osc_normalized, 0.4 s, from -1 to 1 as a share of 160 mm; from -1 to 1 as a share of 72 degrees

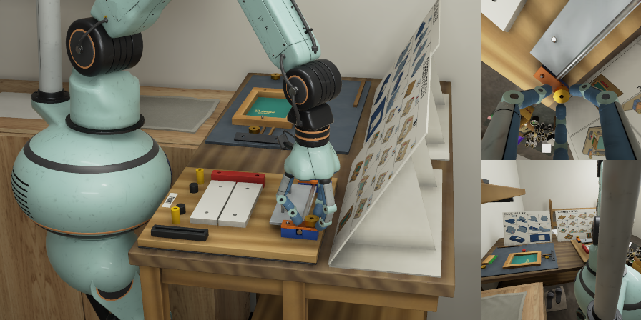R 160 -494 63, 0 0 -100, 87 -49 0, 33, tips 0 -24 147, 21 12 146, -21 12 147. Base. Camera -561 -1524 766, 44 79 -42, 86 -50 -3

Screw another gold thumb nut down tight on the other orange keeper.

[0.000, 0.000, 0.000, -0.007, -0.001, 0.698, 0.54, 0.000, 0.000, 0.000, 0.000, 0.000, 0.000, 0.000, 0.000, 0.000, 0.000, 0.000, 0.000]
